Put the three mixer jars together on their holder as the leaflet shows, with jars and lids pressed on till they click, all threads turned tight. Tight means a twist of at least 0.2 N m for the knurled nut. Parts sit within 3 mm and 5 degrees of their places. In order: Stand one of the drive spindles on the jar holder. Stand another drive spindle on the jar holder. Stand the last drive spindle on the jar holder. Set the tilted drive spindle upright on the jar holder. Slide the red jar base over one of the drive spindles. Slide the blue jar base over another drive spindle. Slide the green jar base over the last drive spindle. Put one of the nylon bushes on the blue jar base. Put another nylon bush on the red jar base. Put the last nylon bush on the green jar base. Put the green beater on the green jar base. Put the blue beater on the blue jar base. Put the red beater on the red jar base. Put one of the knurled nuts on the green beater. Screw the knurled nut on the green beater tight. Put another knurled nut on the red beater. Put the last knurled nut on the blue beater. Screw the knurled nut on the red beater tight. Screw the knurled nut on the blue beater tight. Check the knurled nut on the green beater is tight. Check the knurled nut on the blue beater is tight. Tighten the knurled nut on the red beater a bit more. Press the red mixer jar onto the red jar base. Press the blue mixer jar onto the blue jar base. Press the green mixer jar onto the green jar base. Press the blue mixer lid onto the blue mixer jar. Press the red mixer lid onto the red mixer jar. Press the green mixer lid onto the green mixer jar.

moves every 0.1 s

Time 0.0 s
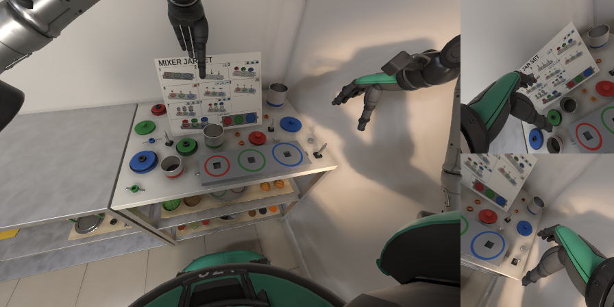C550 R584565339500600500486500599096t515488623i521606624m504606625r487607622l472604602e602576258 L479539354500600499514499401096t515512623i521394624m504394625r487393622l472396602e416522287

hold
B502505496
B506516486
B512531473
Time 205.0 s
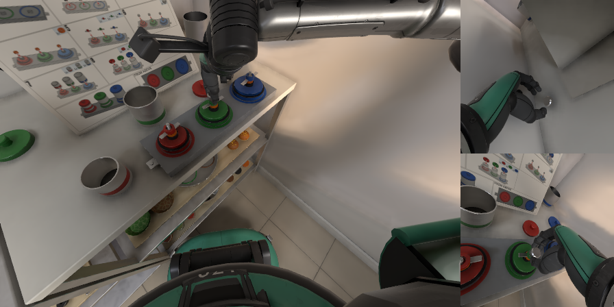C559 R489562326499600507480493598018t514531624i524563625m506564625r490543556l478542551e581512295 L359573355484598513438500422038t515480624i523427625m506427625r490460566l478461560e382528256

R501500500500505500500
R501500500500508500500
R500500500500513500500
R500500500500513500500
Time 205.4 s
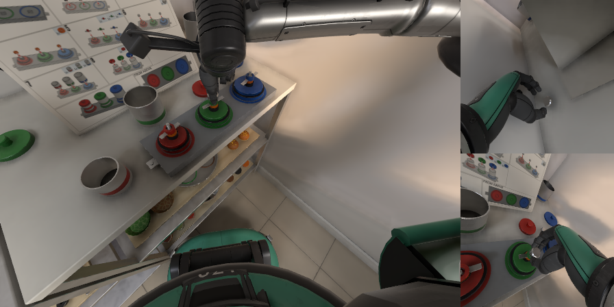C559 R489562326500600507493493599018t514531624i524563625m507564625r490543556l478542551e578512297 L359573355484598513438500422038t515480624i523427625m506427625r490460566l478461560e382528256

R500500500500500500500
hold
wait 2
Rt508528489i496483494
Rt508527490i497484494
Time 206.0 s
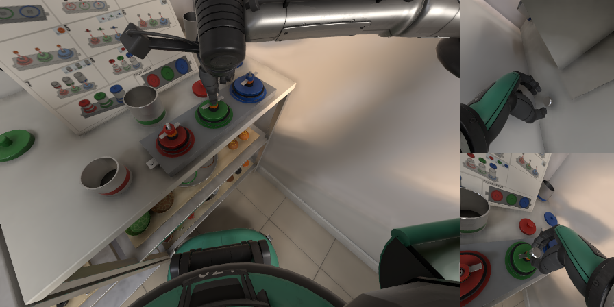C559 R489562326500600507490493599018t514531624i524563625m506564625r490543556l478542551e578512297 L359573355484598513438500422038t515480624i523427625m506427625r490460566l478461560e382528256

R501500500500498500500t504513496i499492498m500494498
R501500500500494500500t500500499i501500500m500500501
R500500500500494500500t500499500i500501500m500501500
R500500499t500499500i500502500m500502500
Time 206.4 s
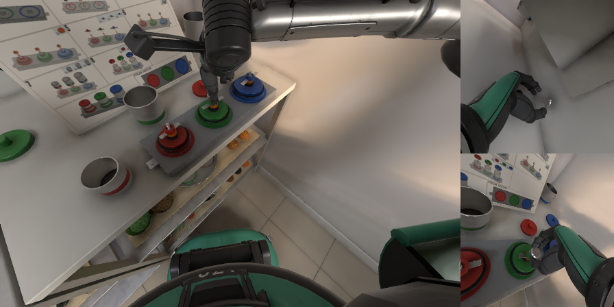C559 R489562326499600507484493598022t514528624i525565625m506565625r490543556l478542551e579513296 L359573355484598513438500422038t515480624i523427625m506427625r490460566l478461560e382528256

Rt500499500i500502500m500502500
Rt500498500i500503500m500503500
R500498500t500494500i499506500m500507500r500498503l500500502
R500495500t501494500i499505500m500505500r500498506l501498505
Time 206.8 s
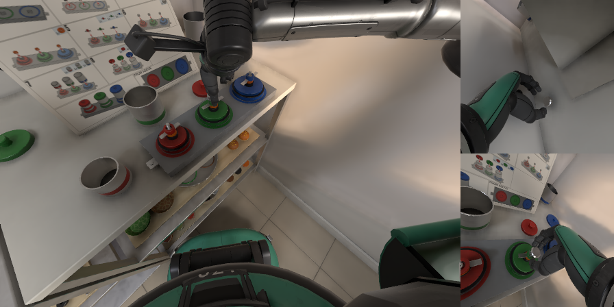C559 R489562326499600507484493598031t514524624i524570625m507571625r490541558l478541552e580513296 L359573355484598513438500422038t515480624i523427625m506427625r490460566l478461560e382528256

R500492500r500498506l500499503
R500488500r500500503l501498505
R500487499r500500502
R500488499t500500501r500500502
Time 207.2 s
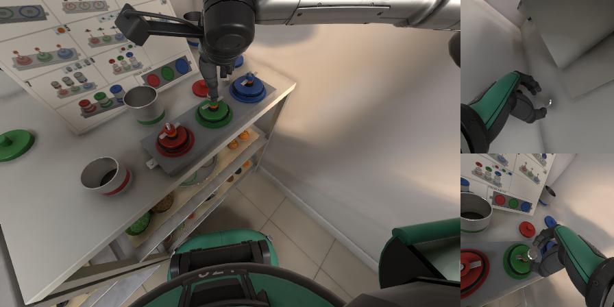C559 R489558326499600507484493598035t515522624i524572625m507572625r490540562l479539558e580511296 L359573355484598513438500422038t515480624i523427625m506427625r490460566l478461560e382528256

R500492500r500500502l500500502
R500496500r500500502
Rr500500502
hold
hold
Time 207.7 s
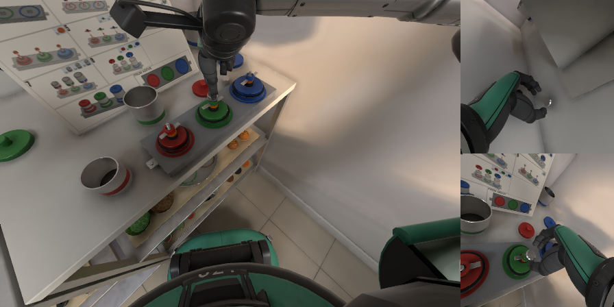C559 R489556326499600507484493598035t515522625i524572625m507572625r490540566l479539560e580510296 L359573355484598513438500422038t515480624i523427625m506427625r490460566l478461560e382528256

L500505500
L500513500
L500517500
L500516500
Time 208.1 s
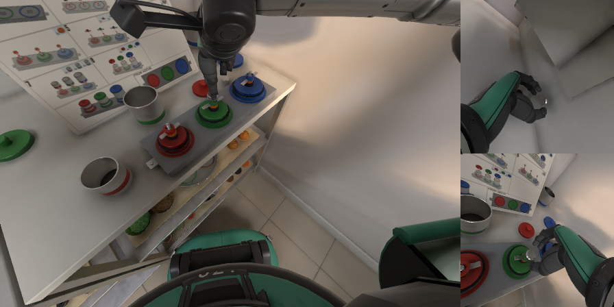C559 R489556326499600507484493598035t515522625i524572625m507572625r490540566l479539560e580510296 L359578355484598513438500422038t515480624i523427625m506427625r490460566l478461560e382529256

L500513500
L500509500501500501500
L500505499
L500503499500500500500
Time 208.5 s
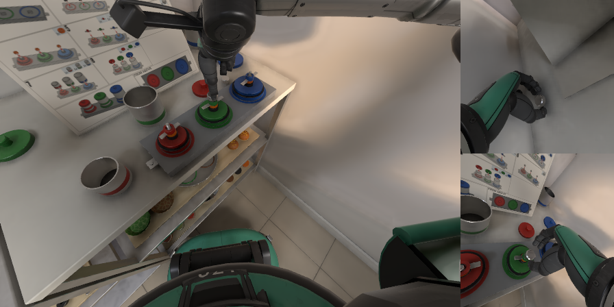C559 R489556326499600507484493598035t515522625i524572625m507572625r490540566l479539560e579510296 L359581355484598514438501422038t515480624i523426625m506427625r490460566l478461560e382531256

hold
Li501500500
L499502499t500499500
R500494502500497500500t500499500i500501500m500501500e505494497 L499501499t500494500i501505500m500505500
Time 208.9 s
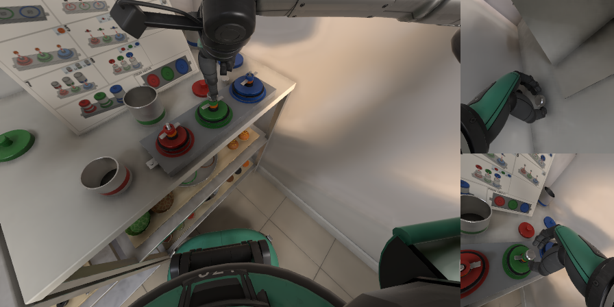C559 R489556326499600507484493598035t515522625i524572625m507572625r490540566l479539560e579510296 L359582355484598514438501422038t515479624i523426625m506427625r490460566l478461560e382531256

R501486505500493500500e508493495 L500499499499498500500t500488500i501511500m500511500
R502486513499486500500i500501500m500501500 L501498499i500511500m500511500
R503497522498478500500 L500498500500499501500t500498500i499500500m500501500
R505507529499473500500 Lt501493498i499500500m500502499r500500498l501500499
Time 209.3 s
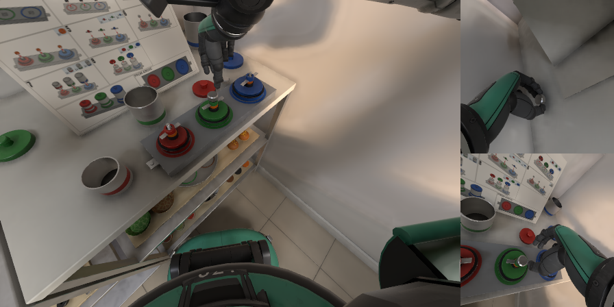C559 R490553333498600505460495592037t515521625i524573625m507573625r490540566l479539560e585511294 L359581355483598513439500421023t515472625i523434625m506434626r490460566l478461560e382531256

R506511533499471500500 Lt501486495i499503498m500505497r500500497l501500497
R506513534499470499500 Lt501484495i499507498m500508497r500500497
R505514535499470499500 Li499508498m499510497r500500497l501500497
R505515535499470500500 Lt500489497i499507499m499508497r500500497
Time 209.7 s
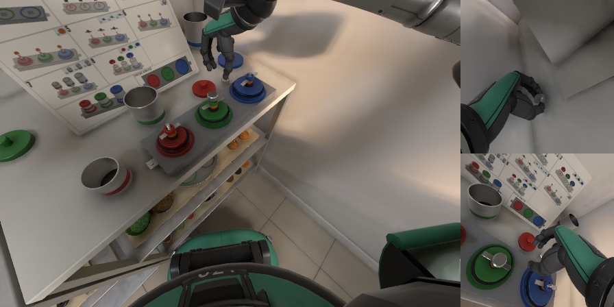C559 R492559347498600502425497566037t515521625i524573625m507573625r490540566l479539560e588518293 L359581355483598513439500421019t516469624i523434625m506435625r490460562l479461556e382531256

R505514534499470500500 Lt500491498i500505499m500506498r500500497l501499498
R505514534500470499500e479514511 L501492498r500500497l500500498
R505514534501470499500e472512513 L500479496499501499500l500500498
R505514533501471499500 L499472486499504498500r500499497l500500498
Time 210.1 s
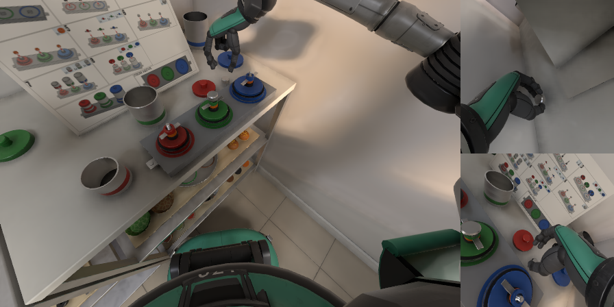C559 R494564359499600500406499534037t515521625i524573625m507573625r490540566l479539560e580524297 L359577355484598513439500421020t515470624i524435625m506435625r490460559l479461554e381530255

R505514531500474499500 L500473472498508496500
R503514523500481499500 L500478456496511495500t501489497l500499498
R502516513501489500500 L500481445495513494500t501487496m500507497r499499499
R502514506501495500500 L501483439495514494500t501485495i499506498l500499499e484494459
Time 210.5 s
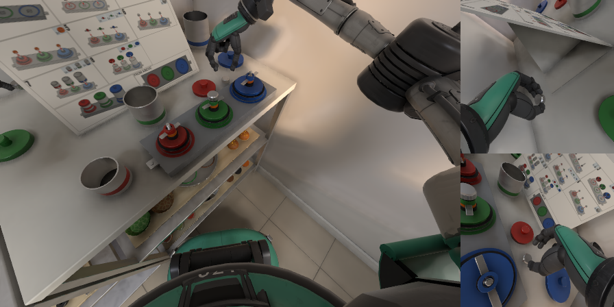C559 R495571369499600499400499505037t515521625i524573625m507573625r490540566l479539560e565528301 L359567335492599509426501432020t515470624i524435625m507435625r490459557l478459551e375527243

R502509502 L504484438494515494500m499508497r500499499l500499499e487492461
R501504501 L513484441494514494500r500498499
L523485445494513495500
L537485454496511497500
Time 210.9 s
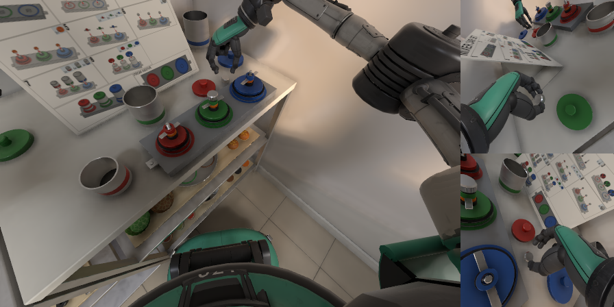C559 R495573370500600499400500504037t515521625i524573625m507573625r490540566l479539560e563529301 L366560311500600503415501447019t515469624i524435625m506435625r490457556l478459551e370525225

L550488465499508499500
L560490478501507500500
L565493489502507501500
L567495496503508501500
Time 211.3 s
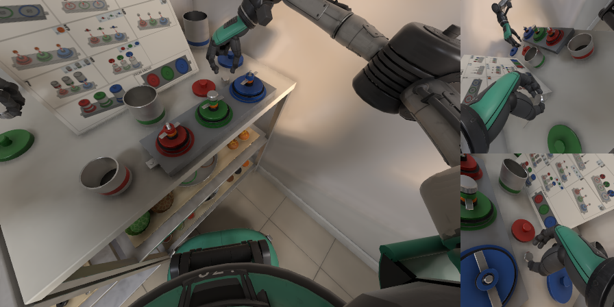C559 R495573370500600500400500504037t515521625i524573625m507573625r490540566l479539560e563529302 L390556303498600506410501457019t515469624i524435625m506435625r490457556l478459551e369524212

L567495498503508501500
L566495498503508501500
L566495499504508501500
L566495499504507501500
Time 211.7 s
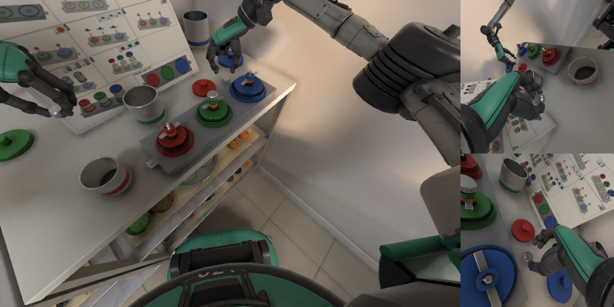C559 R495573370500600500400500504037t515521625i524573625m507573625r490540566l479539560e563529302 L418554303496599511405500467019t515469624i524435625m506435625r490457556l478459551e369524215

L566495499504507501500
L566496499504508501500e502498531
L566496499504508500500
L563495498504507500500
